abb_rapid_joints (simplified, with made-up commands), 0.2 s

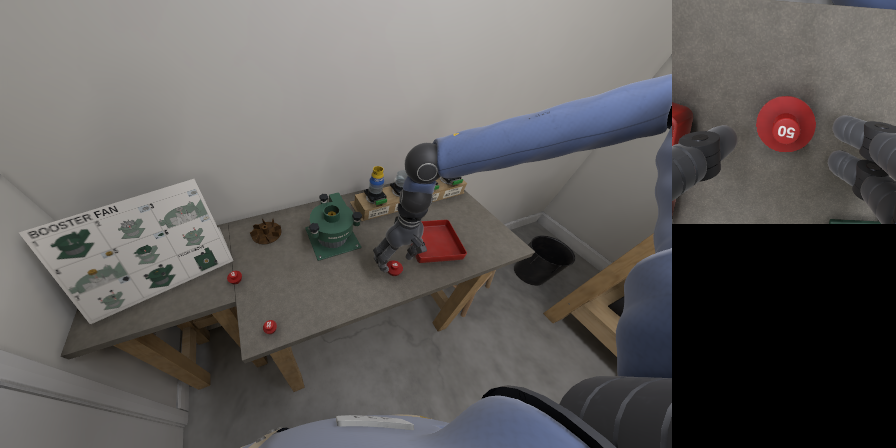R joints 104 51 -125 127 -65 -7 60, 579 -289 860, 1 1 -100, -20 98 0, 74, tips 0 -49 177, 15 48 178, -15 48 178. Torso joints 719. Base. Camera 135 -20 1535, 68 -11 -73, -16 -99 0
MoveAbsJ [104.5,50.9,-124.7,126.5,-65.5,-6.7,60.1], v10, fine, tool0;
g_MoveTo 73.8;
Set_thumb [0.0,-48.7,176.7];
Set_index [15.2,47.6,178.3];
Set_middle [-15.2,47.6,178.3];
Set_torso [719.1];
Set_base [0.0,0.0,0.0];

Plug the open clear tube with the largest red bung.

MoveAbsJ [103.2,50.9,-124.9,126.1,-64.8,-7.8,59.6], v80, fine, tool0;
g_MoveTo 74.4;
Set_thumb [0.0,-49.0,176.7];
Set_index [15.2,48.0,178.3];
Set_middle [-15.2,48.0,178.3];
Set_base [0.1,0.0,0.0];
